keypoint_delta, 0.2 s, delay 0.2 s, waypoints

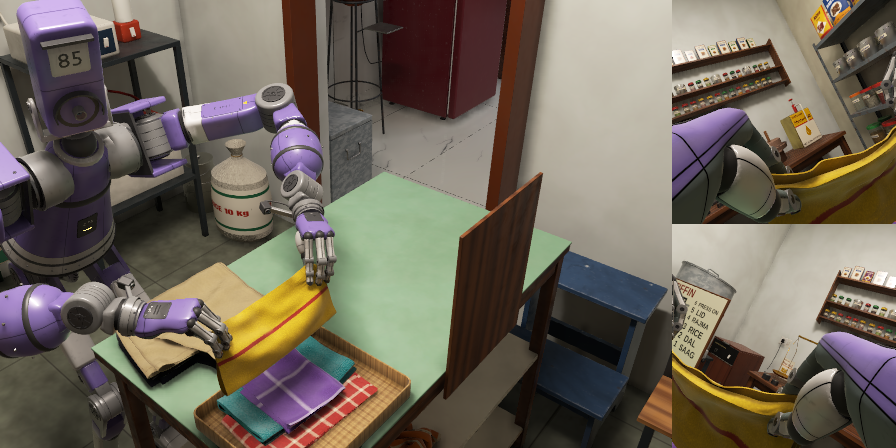R -207 753 815, 67 74 3, 73 -65 -20, 0, tips 15 38 125, 22 52 126, 4 53 126, -12 47 122. L -58 753 982, 5 74 -67, -29 65 70, 0, tips 15 -36 125, 22 -50 126, 4 -52 126, -13 -47 121. Base. Camera 1766, -1 54 84, 100 2 0

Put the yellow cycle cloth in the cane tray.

R526508475508495495507494496t504539480i497478489m501488494r500500500 L526509476507493493506491494t504461480i497524487m500513493r500500500 B500499500
